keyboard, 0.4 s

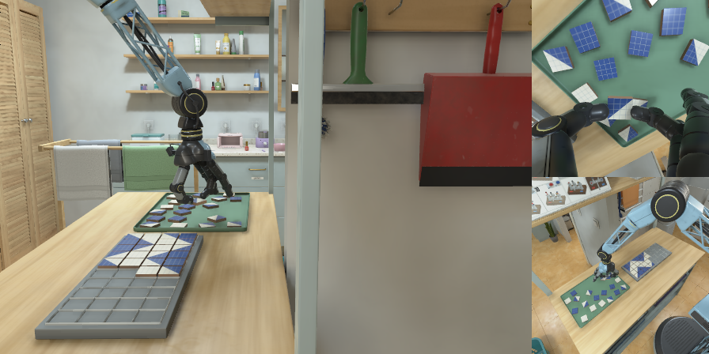R -198 294 1252, 4 100 5, 61 -7 79, 32, tips 0 -29 158, 30 106 171, 0 26 160, -30 106 171. Camera 364, 0 18 98, 100 0 0

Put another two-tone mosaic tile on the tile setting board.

> a17 r7 s94 i1 q10 l1 x15
